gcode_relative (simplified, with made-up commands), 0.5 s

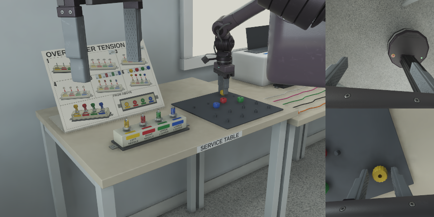R 413 -625 878, -1 0 -100, 67 -74 0, 39. L 286 392 1221, 0 0 -100, 0 -100 0, 110. Base. Camera 37 742 1308, 42 -84 -34, -90 -43 -3

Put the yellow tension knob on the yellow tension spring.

T1 G91 G1 X-0.4 Y-0.2 Z0.0 A0.0 B-0.1 C0.0 S0.0
